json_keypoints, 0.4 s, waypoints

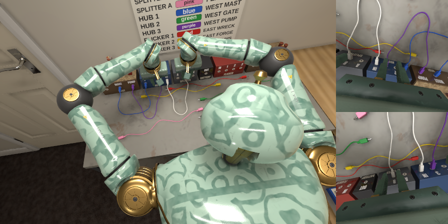R 627 18 94, 18 0 -98, 0 100 0, 24. L 607 165 104, 17 0 -98, 0 100 0, 23. Base. Camera 85 122 692, 51 2 -86, -13 -99 -9
{"right": {"points": [604.8, 17.6, 212.1, 626.6, -3.9, 94.0, 626.5, 40.1, 94.2]}, "left": {"points": [586.3, 164.9, 222.0, 607.1, 186.5, 103.8, 607.3, 143.5, 103.8]}, "base": [0.0, 0.0, 0.000]}

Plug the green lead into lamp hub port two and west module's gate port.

{"right": {"points": [593.9, 17.8, 220.5, 615.3, -3.8, 102.4, 615.2, 40.2, 102.5]}, "left": {"points": [586.2, 165.1, 222.0, 607.1, 186.5, 103.8, 607.3, 143.5, 103.8]}}
